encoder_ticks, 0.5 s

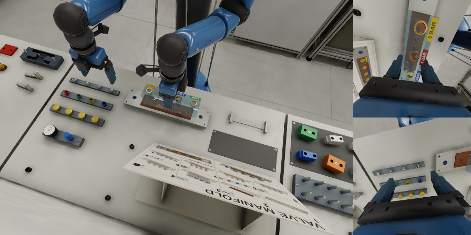R joints -4 2 109 0 -111 4, 438 -194 956, 0 0 -100, 0 100 0, 94. L joints -22 6 103 0 -108 112, 439 72 945, 0 0 -100, -100 0 0, 50. Torso joints 796. Base. Camera 783 180 1534, -43 -11 -90, -30 95 3
2008,2069,3293,2048,781,2088,94,1799,2113,3217,2045,815,3323,50,796,0,0,2048

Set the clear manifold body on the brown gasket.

2008,2068,3295,2048,782,2088,94,1772,2116,3201,2048,829,3350,40,796,0,0,2048
